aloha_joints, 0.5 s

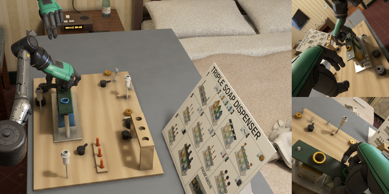R joints 86 23 -66 114 45 -97 79, 502 38 114, 0 15 -99, 100 0 0, 23, tips 17 20 107, 18 72 108, 6 45 63, -10 43 56, -22 42 51. L joints 112 82 -83 101 139 -74 -62, 476 277 202, 13 -27 -96, -16 94 -28, 31, tips 15 -23 124, 24 -70 125, 6 -70 125, -10 -40 66, -22 -39 59. Torso joints 168. Base. Camera 483 -1174 902, 20 80 -56, 98 -22 4
[1.952, 1.436, -1.451, 1.762, 2.418, -1.291, -1.087, 0.33, 0.015, -0.023, 0.124, 0.024, -0.070, 0.125, 0.006, -0.070, 0.125, -0.010, -0.040, 0.066, -0.022, -0.039, 0.059, 1.500, 0.402, -1.154, 1.983, 0.786, -1.701, 1.378, 0.24, 0.017, 0.020, 0.107, 0.018, 0.072, 0.108, 0.006, 0.045, 0.063, -0.010, 0.043, 0.056, -0.022, 0.042, 0.051, 0.168, 0.000, 0.000, 0.000]

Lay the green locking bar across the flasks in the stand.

[1.952, 1.436, -1.451, 1.761, 2.418, -1.291, -1.088, 0.33, 0.015, -0.024, 0.124, 0.024, -0.070, 0.125, 0.006, -0.070, 0.125, -0.010, -0.040, 0.066, -0.022, -0.039, 0.059, 1.515, 0.396, -1.137, 1.980, 0.803, -1.720, 1.372, 0.08, 0.018, 0.036, 0.102, 0.019, 0.058, 0.102, 0.006, 0.045, 0.064, -0.011, 0.043, 0.056, -0.021, 0.042, 0.052, 0.168, 0.000, 0.000, 0.000]
